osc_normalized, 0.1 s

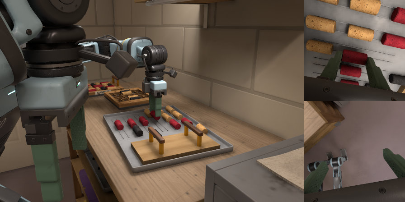R 403 -364 192, 0 0 -100, 0 -100 0, 110. L 540 232 49, 0 -1 -100, 33 -95 1, 48. Base. Camera 509 -666 369, 2 95 -30, 100 -3 -2

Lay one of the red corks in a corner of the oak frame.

[0.000, 0.000, 0.000, 0.000, 0.000, 0.000, -1.00, -0.010, 0.090, 0.065, 0.000, -0.002, 0.012, 0.20, 0.000, 0.000, 0.000]
